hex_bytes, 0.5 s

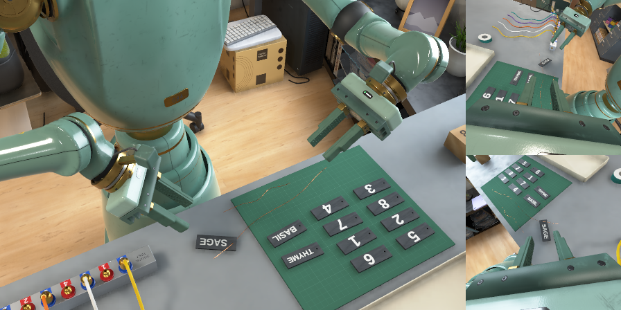R -83 655 475, 70 71 -6, -7 -1 -100, 40. L 149 597 567, -72 52 -45, -53 -1 85, 30. Camera 744, 0 74 68, 100 0 0

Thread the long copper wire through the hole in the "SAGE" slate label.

85F8086FC800800800A3B8007FF800800800800BA2
